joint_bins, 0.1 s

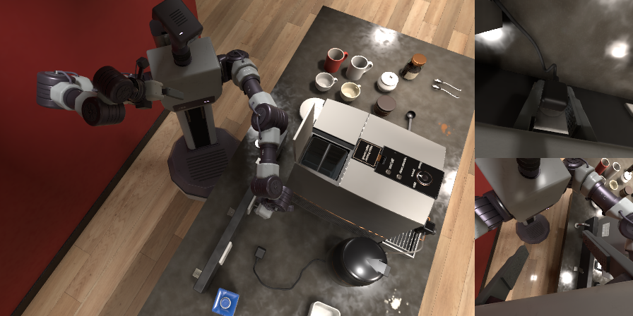R joints 153 33 -120 90 73 100 -39, 293 -93 453, -30 43 -85, 34 88 32, 104. L joints 111 5 -140 48 -67 64 -2, 614 138 55, -21 -21 -95, 71 -71 0, 35. Torso joints 671. Camera 905 -29 1268, -39 11 -91, 29 96 -1

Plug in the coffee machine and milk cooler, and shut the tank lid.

128 128 128 128 128 128 128 255 127 127 128 127 129 128 128 63 128
